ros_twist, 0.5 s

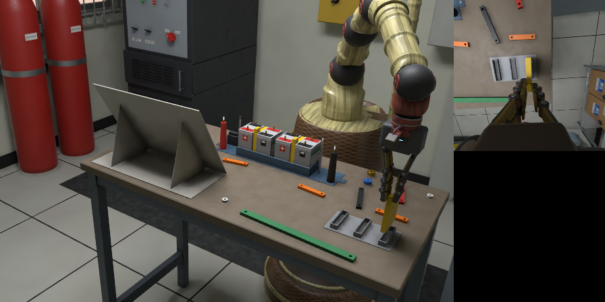R 729 309 148, 1 -1 -100, 13 99 -1, 12. Base. Camera 1799 413 713, -80 -42 -42, -47 88 2

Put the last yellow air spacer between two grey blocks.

twist: {linear: {x: -0.137, y: -0.173, z: 0.100}, angular: {x: 0.00, y: -0.01, z: -1.08}}
gripper: {position: 0.000}
cmd_vel: {linear: {x: 0.000, y: 0.000}, angular: {z: 0.000}}
